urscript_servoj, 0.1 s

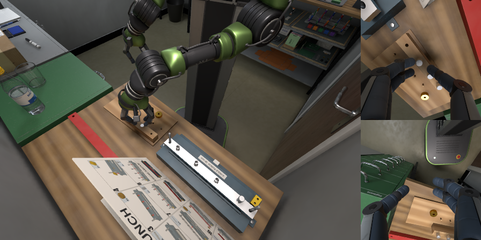R joints 2 -49 126 -41 -77 -85, 151 -294 104, 0 0 -100, -6 100 0, 44, tips 0 -31 145, 12 30 147, -12 30 147. L joints -44 10 78 15 -51 157, 436 -150 82, 0 0 -100, 48 -88 0, 22, tips 0 20 145, 12 -19 147, -12 -19 147. Torso joints 812. Base. Camera 733 97 604, -55 -17 -82, -33 95 2
servoj([0.0271, -0.8572, 2.2059, -0.7157, -1.3495, -1.4908]) # right
rq_move(166) # right
set_thumb([0.000, -0.031, 0.145]) # right
set_index([0.012, 0.030, 0.147]) # right
set_middle([-0.012, 0.030, 0.147]) # right
servoj([-0.7632, 0.1801, 1.3652, 0.2555, -0.8859, 2.7450]) # left
rq_move(211) # left
set_thumb([0.000, 0.020, 0.145]) # left
set_index([0.012, -0.019, 0.147]) # left
set_middle([-0.012, -0.019, 0.147]) # left
set_torso([0.812])
set_base([0.000, 0.000, 0.0000])

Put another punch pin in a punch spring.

rq_move(165) # right
set_thumb([0.000, -0.030, 0.145]) # right
set_index([0.012, 0.030, 0.146]) # right
set_middle([-0.012, 0.031, 0.147]) # right
servoj([-0.7635, 0.1871, 1.3047, 0.2599, -0.8325, 2.7389]) # left
set_middle([-0.012, -0.020, 0.147]) # left
set_base([0.000, 0.000, 0.0001])
